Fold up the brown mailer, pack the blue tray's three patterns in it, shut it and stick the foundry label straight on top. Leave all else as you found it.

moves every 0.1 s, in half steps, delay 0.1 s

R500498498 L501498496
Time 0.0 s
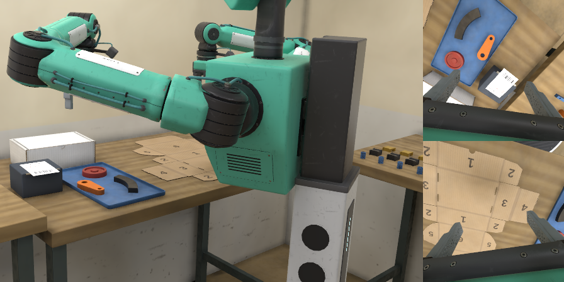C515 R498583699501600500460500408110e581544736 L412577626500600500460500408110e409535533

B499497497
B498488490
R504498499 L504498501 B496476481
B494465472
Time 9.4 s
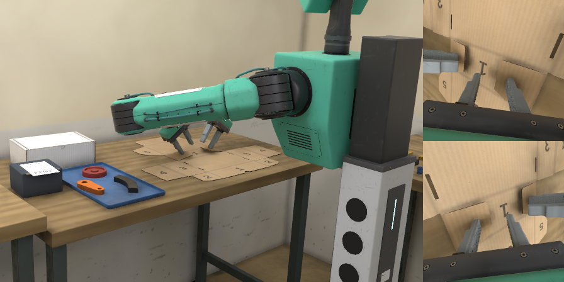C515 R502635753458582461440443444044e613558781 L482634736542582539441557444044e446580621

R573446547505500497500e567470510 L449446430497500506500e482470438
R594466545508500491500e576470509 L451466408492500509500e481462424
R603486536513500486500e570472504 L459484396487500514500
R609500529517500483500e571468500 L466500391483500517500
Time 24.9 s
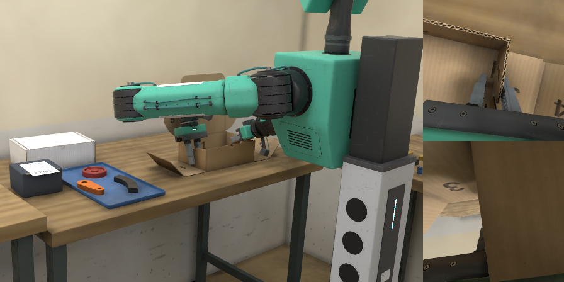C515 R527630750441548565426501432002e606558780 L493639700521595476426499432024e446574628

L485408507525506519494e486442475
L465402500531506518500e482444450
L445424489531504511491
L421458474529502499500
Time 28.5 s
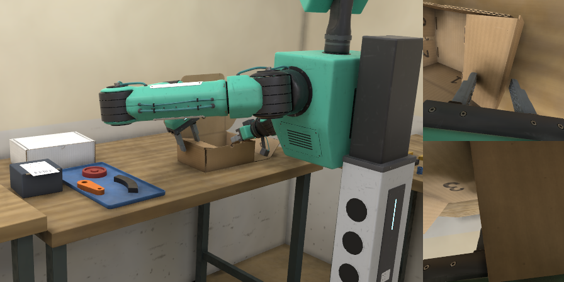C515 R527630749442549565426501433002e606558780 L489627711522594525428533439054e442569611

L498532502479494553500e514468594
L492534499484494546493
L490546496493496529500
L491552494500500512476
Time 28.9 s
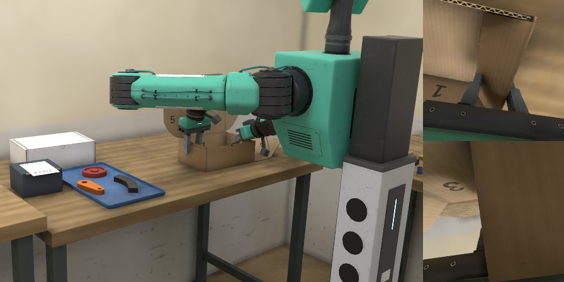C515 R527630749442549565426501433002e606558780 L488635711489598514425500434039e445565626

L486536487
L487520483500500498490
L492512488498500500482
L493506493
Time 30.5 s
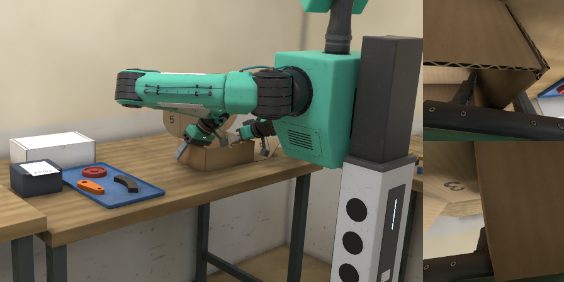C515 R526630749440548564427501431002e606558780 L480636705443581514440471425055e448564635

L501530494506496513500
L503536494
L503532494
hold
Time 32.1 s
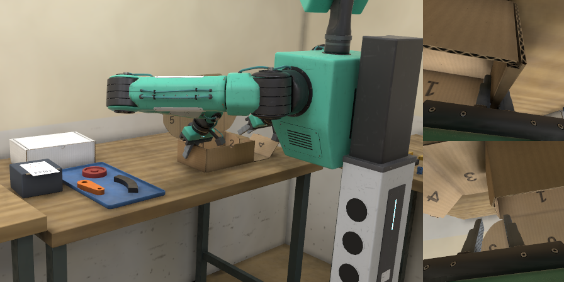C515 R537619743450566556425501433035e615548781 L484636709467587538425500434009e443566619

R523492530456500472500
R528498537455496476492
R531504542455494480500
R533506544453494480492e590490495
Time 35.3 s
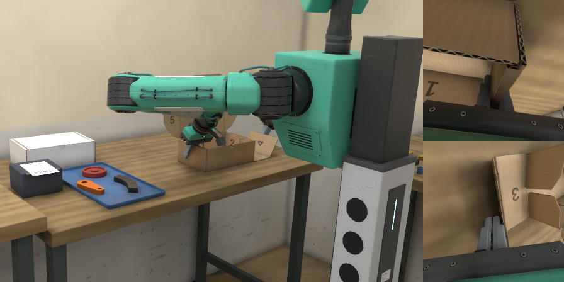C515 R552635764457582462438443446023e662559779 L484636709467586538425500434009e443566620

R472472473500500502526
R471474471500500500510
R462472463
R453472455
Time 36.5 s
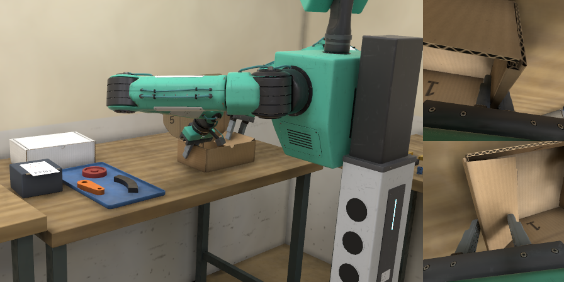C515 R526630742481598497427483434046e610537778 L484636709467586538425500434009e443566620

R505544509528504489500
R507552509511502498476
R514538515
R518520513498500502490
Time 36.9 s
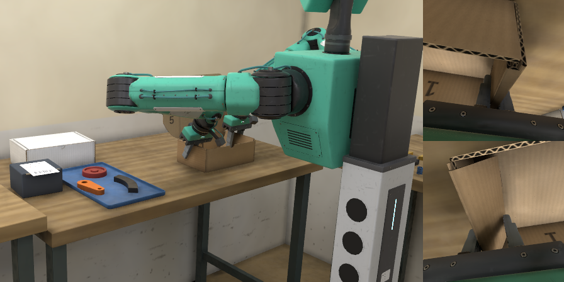C515 R527638745488598515425501434020e604538777 L484636709466586538425500434009e443566619

R513512508500500500491
R509504506500500500483
hold
R502500500498500500515
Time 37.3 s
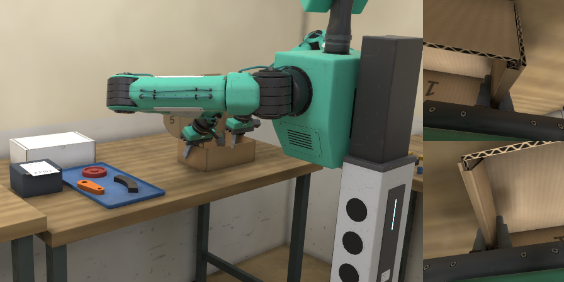C515 R529640746487598515425500434009e605538777 L484636709467586538425500434009e443566620

hold
hold
hold
R504498501504502501518
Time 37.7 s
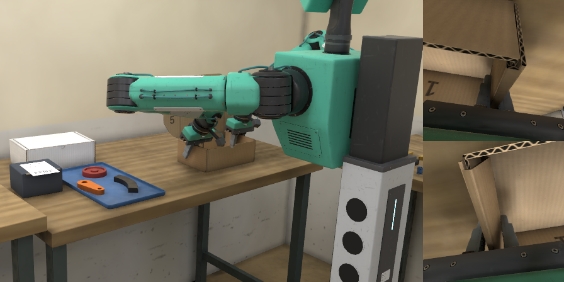C515 R529640746488598514425500434025e605538777 L484636709467586538425500434009e443566620

R512496512527506498500
R521494522551512497511
R525488521562516494500e424492469
R522488514562518494500e427524475
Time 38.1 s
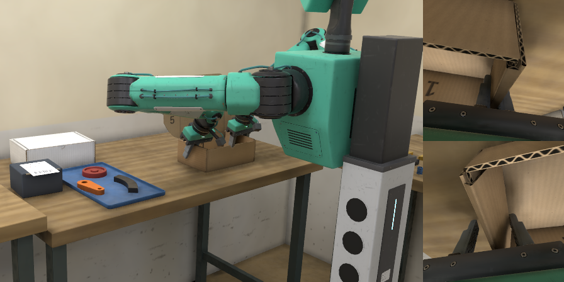C515 R532639749490592539422517440055e595536773 L484636709467586538425501434009e443566620

R517500507545514500500e444538482
R510516502528508505500
R506530501515504505500
R506536499
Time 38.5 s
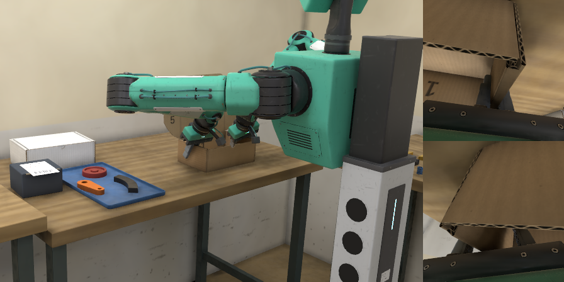C515 R533638750494579561417530453055e588540771 L484636709467586538425500434009e443566620

R506532499
hold
hold
R506528501
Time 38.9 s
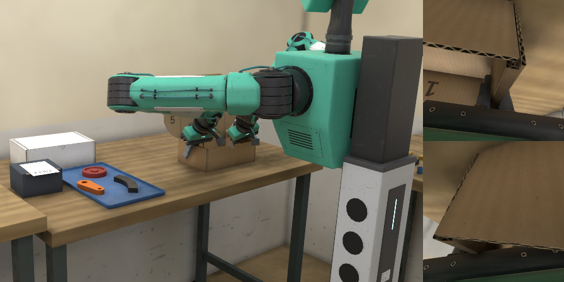C515 R533639750494580560417530452054e588541771 L484636709467586538425500434009e443566620

hold
hold
R497502495507500505496
R491478490501494508486 L498502498498500500521
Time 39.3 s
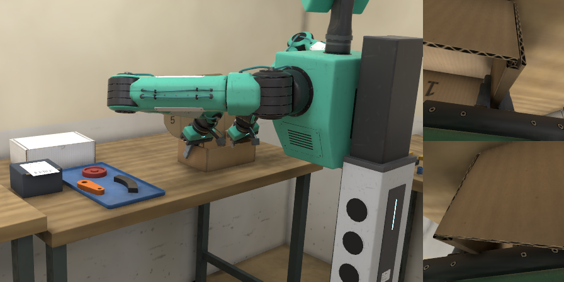C515 R533638749494581558417529452050e589541771 L484636709467586538425500434009e443566620

R495452483490488512500e540468513
R504432474473482516500e579456524 L503490496
R518420477462482510500e609454529 L513452482495500495500
R524418488459484501500e617462526 L518416467486500487507
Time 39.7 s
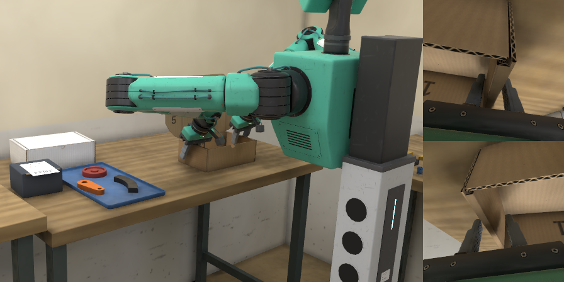C515 R533626745482589541422512439040e604532776 L485632708469588536425500434030e443564619

R525420498466476496500e609470517 L503404456477498480500
R522426502475464494500e596476510 L482412448470500475508
R517438505485458493500e574482505 L457440434470502475500
R513448508493454495500e559490502 L441470421475504478507
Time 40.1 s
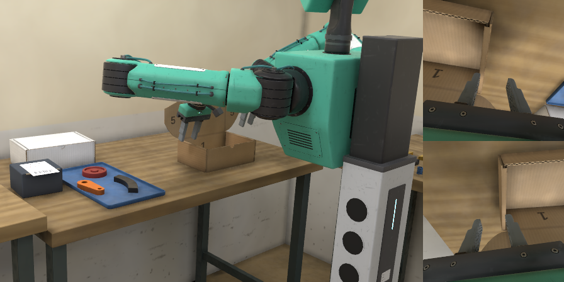C515 R538611745479596518439502421040e625526778 L481615697484597518424500435045e441552607

R511456506497452495500e547494500 L430490413479504480500
R513458506501452496504 L430496411480506484506
R513458508501452496500 L434502410482506487500
R515458509501452496500 L441506407486506489500
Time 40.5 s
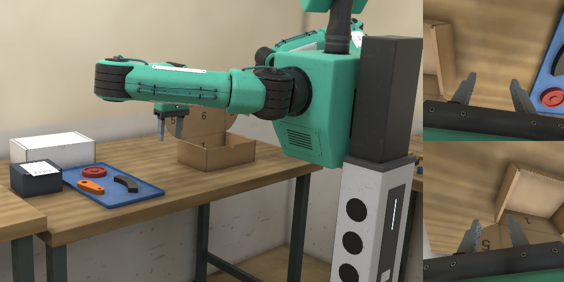C515 R540601747477597509470502405044e636525778 L466614678497600505422500438058e442553586

R515460509501452496500 L446512403491506494500
R513460508501452496500 L450514400494506497500
R513460508501452496500e521496497 L456516399496506499500
R515458507501452496500 L458518400498508500500
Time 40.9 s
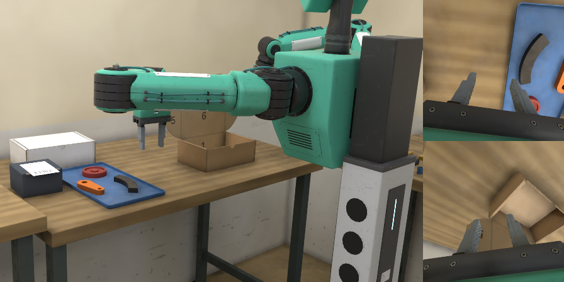C515 R543593749478598501506502400044e642526777 L455617657500600500419500442058e447556564

R517458509501452496500 L460518400500508500500
R515460509501452496500 L463518406500506500500
R515460509501452496500 L478510441
R515460509501452496500 L493502481
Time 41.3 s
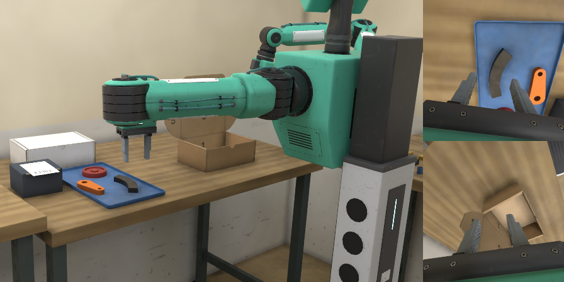C515 R546584751482598493541501409044e645526777 L447621639501600501416501445058e456558546

R516460511501454496500e504498499
R516464511500456498500e503492496
R511474504500472498500
L502498498
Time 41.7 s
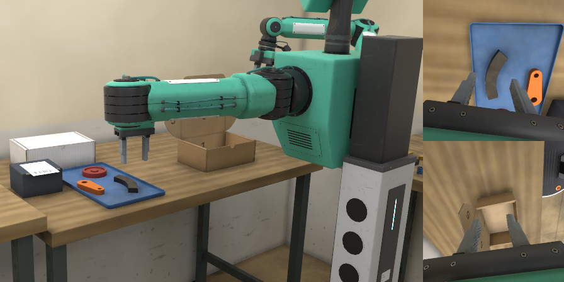C515 R548577753487598488566500425044e647525777 L447621639501600500416501445058e456558546

hold
R502500500500500500500
R502500500
L500504502500500502495
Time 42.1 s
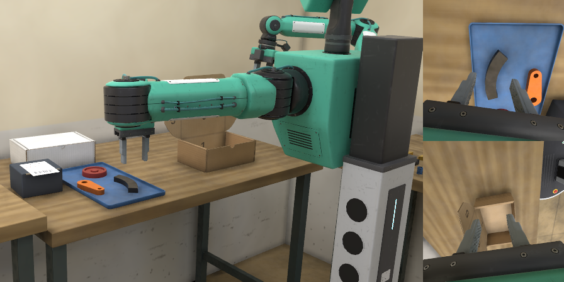C515 R548576753487598488566500425044e646525777 L447621639501600500416501445058e456558546

L487530514
L477558528500502500500
L479570529e474506542
L485570518e482506535
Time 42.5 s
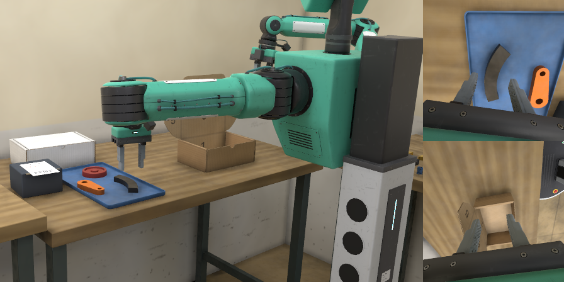C515 R548577753487598488566500425044e646525777 L443632644501600500416500446053e452559552

L493554507
L500540502
L504520501
L502506498500500500460
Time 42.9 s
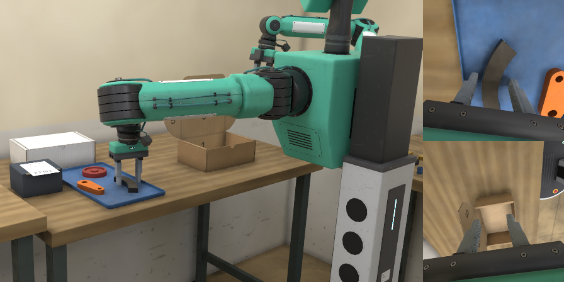C515 R548576753487598488566500425044e646525777 L442641645500600500416500446053e451561555

L502498500500500500460
L502496500500500500460
L502496500500500500467
hold
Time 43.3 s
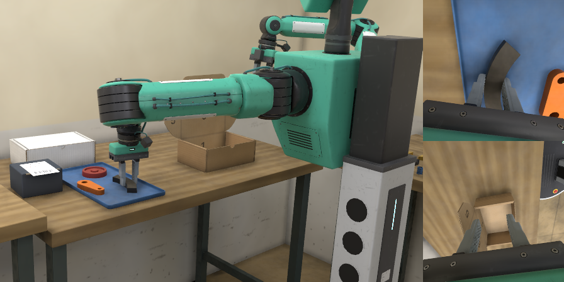C515 R548576753487598488566500425044e646525777 L442641645501600500416501446028e451561555

hold
L502490498
L504450503500496502500
L511412508500488502500
L526412525500466500500
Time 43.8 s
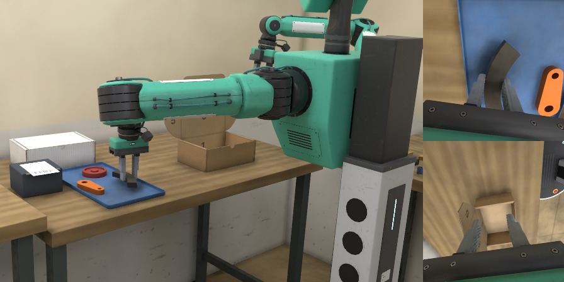C515 R548576753487598488566500425044e646525777 L443631646500600500418500443028e451559554

L540434539500444500500
L548456551500434500500e479484549
L550470553500432500500
L552474554500430500500
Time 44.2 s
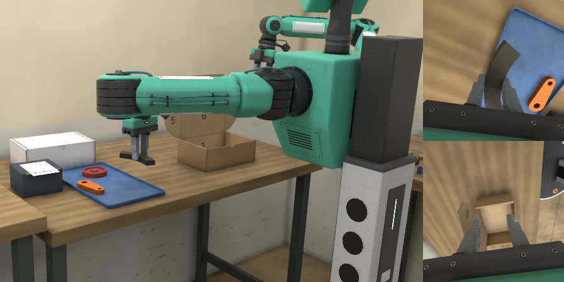C515 R548577753487598488566500425044e646525777 L452621655500600500452500413028e447556563

L556476554502430500500
L561476561502432500500
L568478566500432498500
L577482574500436500500e480482602
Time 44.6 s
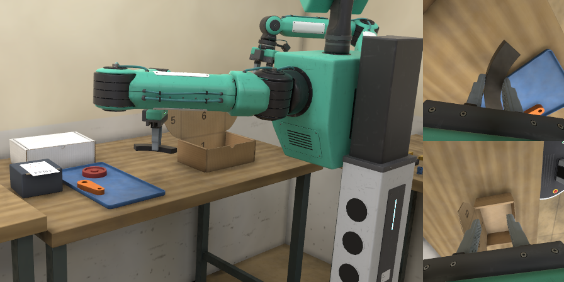C515 R548576753487598488566500425044e646525777 L465616668500600500501500400028e443554578

L582488579502444500500
L584492579502456500500
L586496578502464500500
L586500578500470500500
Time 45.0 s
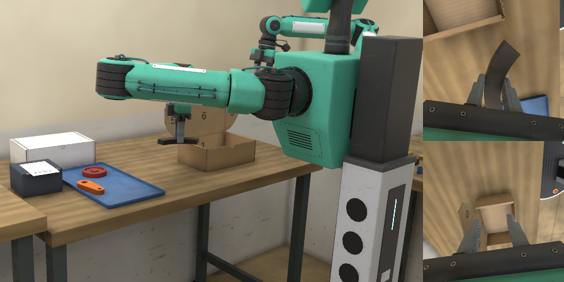C515 R548577753487598488566500425044e646525777 L483614685500600500535500406028e441552602

L586502578500476498500e514498622
L586502578502478498500e522494619
L586502576502476500500
L584502575502476500500
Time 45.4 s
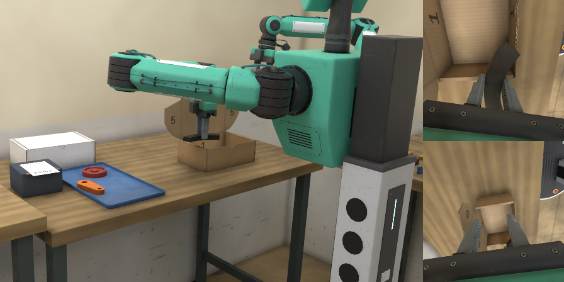C515 R548577753487598488566500425044e646525777 L501615702500600500551500414028e445551628

L584502575502478500500
L584502575502478500500
L579502570500478500500e554500599
L549500543500486500500
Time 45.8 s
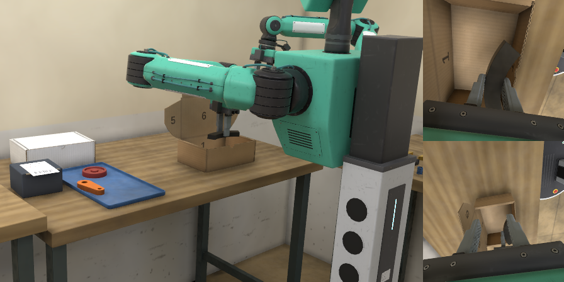C515 R548577753487598488566500425044e646525777 L519616719500600499565500424028e456552651

L518498513
L498496498502500498500
hold
L499504496
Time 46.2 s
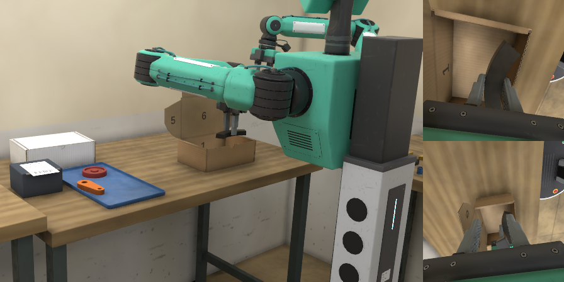C515 R548576753487598488566500425044e646525777 L521616721500600500567500425028e457552654

L501538496
L501576496
L499596494
L497592493
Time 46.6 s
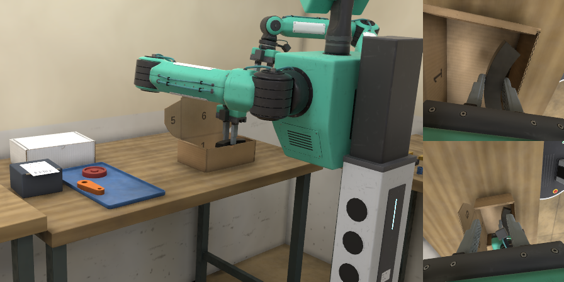C515 R548577753487598488566500425044e646525777 L521630720500600499567499425028e458559654

L499570494502502500500
L501544496
L501520496
L501506496500500500511
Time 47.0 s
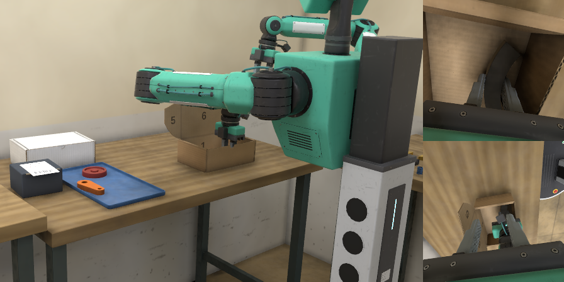C515 R548577753487598488566500425044e646525777 L521641720500600500566500425028e458566654

L500498498
hold
hold
L500490498
L500448498
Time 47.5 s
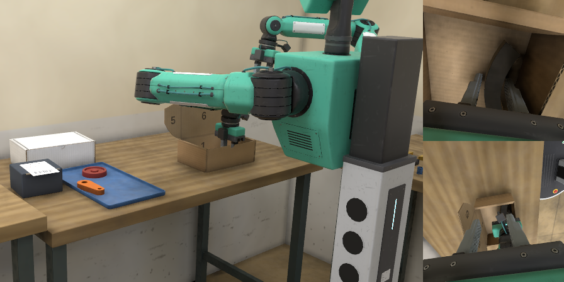C515 R548577753487598488566500425044e646525777 L521641720500600500566500425039e458565654

L499404496
L491386490e489434484
L479396480500504502512
L448430459497512504500
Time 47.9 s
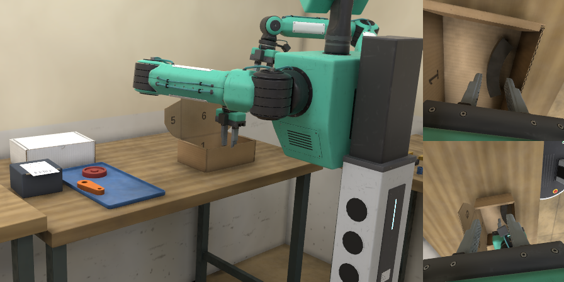C515 R548576753487598488566500425044e646524777 L520622719500600500566500425039e456553651

L420470435495520505520
L403488427497522506500
L403494425497522506512
L405494425495522507500
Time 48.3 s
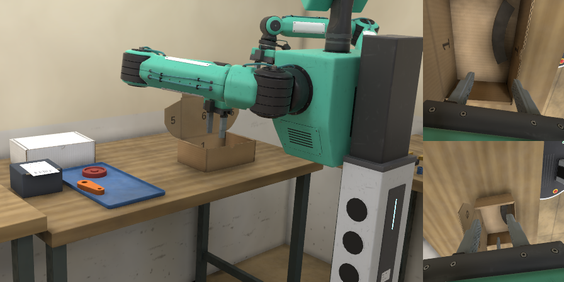C515 R548577753487598488566500425044e646524777 L503615706496600499554501416074e446550631

L407494425495522507513
L407494427497522508500e479490395
L405494427497522508510
L405494429497524508500
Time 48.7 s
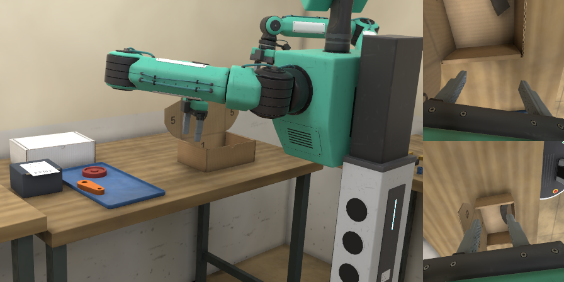C515 R548577753487598488566500425044e646525777 L482614691490600498539501408098e442549608

L404496431497528506510
L401502436497534506500
L398506444497538506500e507506414
L395510450497544504500e510504419
